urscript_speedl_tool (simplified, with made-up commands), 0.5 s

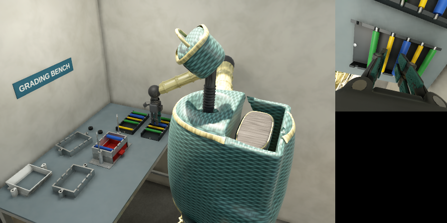R -90 1011 1637, 1 100 2, 38 -3 92, 31. Base. Camera 1084, 0 50 87, 100 1 0

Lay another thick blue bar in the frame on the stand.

speedl(in_tool([-0.011, 0.056, 0.028, 0.08, 0.01, 0.00]), a=5)
rq_move(185)
set_base([0.000, 0.000, 0.000])
